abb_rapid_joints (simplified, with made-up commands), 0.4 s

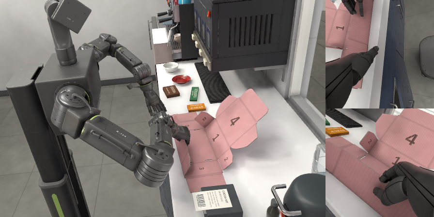R joints 63 36 -95 120 24 -60 94, 426 10 926, -7 34 -94, 98 21 0, 0, tips 15 39 100, 18 49 104, 5 45 104, -9 43 102, -23 46 92. L joints 53 81 -79 139 63 -61 12, 309 247 945, -22 26 -94, -61 71 34, 24, tips 47 -87 63, 23 -119 83, 4 -129 85, -15 -121 82, -34 -103 72. Torso joints 797. Base. Camera 315 -1042 1725, 4 86 -51, 99 -10 -8
T_ROB_R: MoveAbsJ [63.0,36.0,-95.0,120.2,24.5,-59.7,93.8], v10, fine, tool0;
T_ROB_R: g_MoveTo 0.0;
T_ROB_R: Set_thumb [15.5,39.2,100.4];
T_ROB_R: Set_index [17.7,48.6,104.3];
T_ROB_R: Set_middle [4.9,45.4,103.6];
T_ROB_R: Set_ring [-9.5,42.6,101.7];
T_ROB_R: Set_little [-23.1,46.4,91.8];
T_ROB_L: MoveAbsJ [52.8,81.4,-78.6,139.3,63.2,-61.0,11.6], v10, fine, tool0;
T_ROB_L: g_MoveTo 24.5;
T_ROB_L: Set_thumb [46.8,-86.9,62.6];
T_ROB_L: Set_index [22.6,-119.1,83.4];
T_ROB_L: Set_middle [3.7,-128.9,85.4];
T_ROB_L: Set_ring [-14.6,-121.1,82.0];
T_ROB_L: Set_little [-33.6,-103.1,71.8];
Set_torso [797.5];
Set_base [0.0,0.0,0.0];

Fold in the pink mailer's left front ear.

T_ROB_R: MoveAbsJ [62.6,35.8,-95.3,119.7,23.9,-59.3,93.8], v10, fine, tool0;
T_ROB_R: Set_thumb [12.6,63.4,85.2];
T_ROB_R: Set_index [15.6,21.7,87.3];
T_ROB_R: Set_middle [4.4,35.2,97.5];
T_ROB_R: Set_ring [-9.3,41.4,101.2];
T_ROB_R: Set_little [-22.6,46.8,91.8];
T_ROB_L: MoveAbsJ [59.4,70.8,-79.7,127.1,69.0,-64.3,6.1], v150, fine, tool0;
T_ROB_L: g_MoveTo 24.9;
T_ROB_L: Set_index [22.9,-122.0,79.4];
T_ROB_L: Set_middle [4.5,-128.6,85.7];
T_ROB_L: Set_ring [-15.0,-121.9,81.3];
Set_base [0.0,-0.1,0.0];
